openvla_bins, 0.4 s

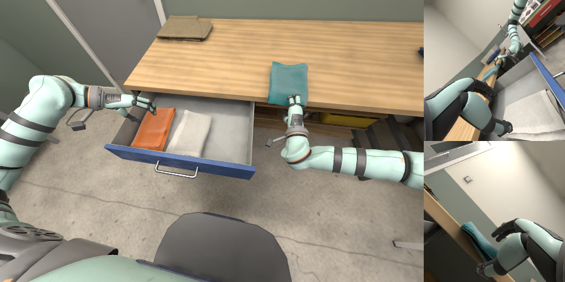R 285 -125 534, 19 -46 87, 6 -88 -48, 57, tips 13 5 104, 18 74 105, 3 74 105. L -222 -83 471, 37 37 85, -89 41 21, 53, tips 13 -6 105, 18 -72 105, 4 -72 105. Base. Head 12 46. Camera 1231, -5 -48 -87

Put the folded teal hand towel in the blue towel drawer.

132 112 137 128 128 128 180 128 128 128 128 128 128 128 128 128 128 128 128 128 128 128 169 128 128 128 128 128 128 128 128 128 128 128 128 128 128
